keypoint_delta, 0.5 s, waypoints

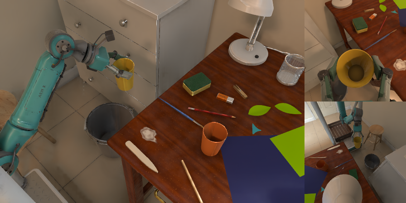R -90 634 676, 76 61 23, 27 3 -96, 71. Camera 1534, 0 77 64, 100 0 0

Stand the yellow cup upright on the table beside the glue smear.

R593515391535501439483496443
